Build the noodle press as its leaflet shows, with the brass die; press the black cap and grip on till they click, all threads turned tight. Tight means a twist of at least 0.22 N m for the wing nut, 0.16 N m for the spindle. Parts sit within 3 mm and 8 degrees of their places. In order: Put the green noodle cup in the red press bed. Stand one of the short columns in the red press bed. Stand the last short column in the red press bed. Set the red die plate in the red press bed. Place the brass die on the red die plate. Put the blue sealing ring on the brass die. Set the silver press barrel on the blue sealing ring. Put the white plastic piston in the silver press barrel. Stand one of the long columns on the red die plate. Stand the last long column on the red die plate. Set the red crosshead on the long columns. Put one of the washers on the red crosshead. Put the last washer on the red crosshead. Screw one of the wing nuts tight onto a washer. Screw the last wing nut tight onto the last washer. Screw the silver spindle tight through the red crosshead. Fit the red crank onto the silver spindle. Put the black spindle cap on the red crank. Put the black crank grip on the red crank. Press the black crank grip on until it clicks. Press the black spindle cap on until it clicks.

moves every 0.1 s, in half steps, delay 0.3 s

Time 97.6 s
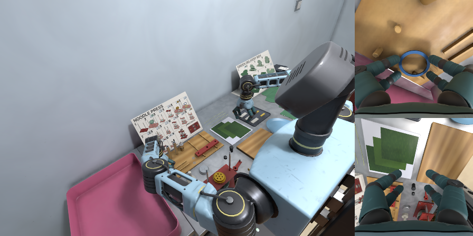C537 R570666447500600500574500433047t518469631i519531631m481531631r481469631e643605422 L447707396509599486598489486042t519529614i519471613m481470614r481530614e461624335

L502498496502500499500i500500501
L500498497t500499499i500503499m500503499r500498499
Lt501496498i500506497m500506498r500495498
hold
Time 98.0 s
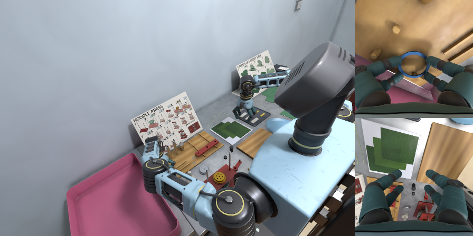C537 R570666447500600500574500433047t518469631i519531631m481531631r481469631e643605422 L447708395510599486598488486040t518528612i519472613m481472612r481527611e461624335

hold
Li500506498
Lr500495499
hold
